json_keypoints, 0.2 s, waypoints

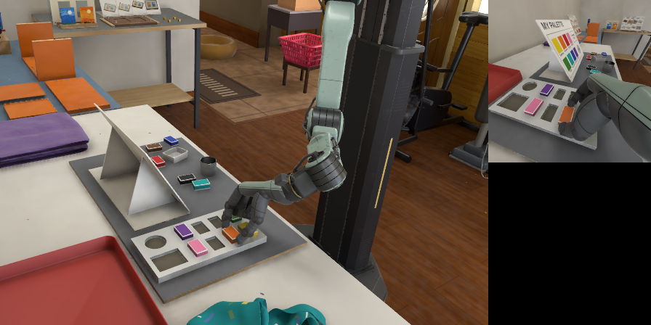R 574 312 44, 54 4 -84, 8 -100 0, 25, tips 20 25 149, 20 85 150, 8 54 76, -14 52 67. Base. Camera 1016 1057 689, -46 -75 -47, -87 49 6
{"arm": {"points": [508.7, 307.1, 144.8, 571.9, 334.5, 44.0, 575.5, 289.7, 44.1], "thumb": [19.5, 25.4, 148.6], "index": [19.8, 85.2, 149.7], "middle": [7.9, 53.8, 76.2], "ring": [-13.6, 51.9, 67.0]}, "base": [0.0, 0.0, 0.000]}

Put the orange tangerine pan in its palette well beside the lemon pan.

{"arm": {"points": [508.6, 306.8, 143.1, 572.8, 327.4, 42.8, 575.3, 297.8, 42.7], "thumb": [19.7, 34.8, 147.0], "index": [21.1, 76.1, 147.9], "middle": [7.9, 53.8, 76.1], "ring": [-13.6, 51.9, 66.9]}, "base": [-0.8, 0.0, 0.000]}
